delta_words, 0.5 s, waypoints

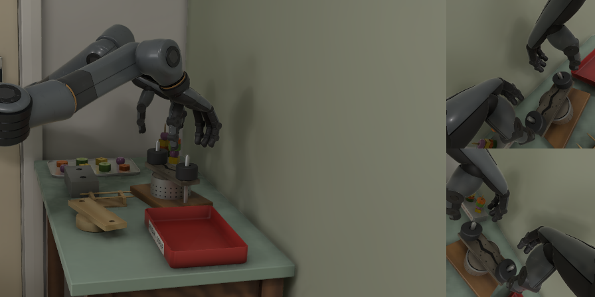R -58 383 1600, -1 100 0, 71 1 70, 61, tips 17 8 124, 27 86 125, 6 86 125, -16 86 121. L -132 381 1720, 0 100 -1, -98 0 -17, 62, tips 17 -8 124, 27 -86 125, 6 -86 125, -16 -86 121. Camera 1344, 1 24 97, 100 -5 0

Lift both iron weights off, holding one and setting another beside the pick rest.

R right 2 down 18 near 2 tipaway 0 close 1t500500500i500500500m500500500r500500500 L left 2 down 18 away 2 tipaway 0 open 1t500500500i500500500m500499500r500500500
